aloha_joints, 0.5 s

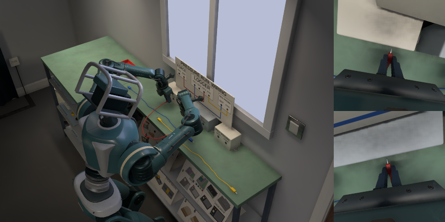R joints 96 -8 -107 59 -90 72 -113, 553 91 43, 26 0 -96, 2 -100 0, 12. L joints 107 53 -120 89 -88 61 -145, 554 329 44, 26 -1 -97, 0 -100 1, 12. Torso joints 321. Base. Camera -382 -1109 1371, 42 65 -64, 83 -56 -3
[1.864, 0.931, -2.095, 1.556, -1.528, 1.064, -2.532, 0.11, 1.674, -0.142, -1.869, 1.024, -1.571, 1.253, -1.967, 0.11, 0.321, 0.000, 0.000, 0.000]

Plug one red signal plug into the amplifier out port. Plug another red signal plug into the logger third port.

[1.838, 0.892, -2.079, 1.480, -1.503, 1.061, -2.571, 0.00, 1.654, -0.176, -1.863, 0.920, -1.561, 1.256, -2.036, 0.00, 0.321, 0.000, 0.000, 0.000]
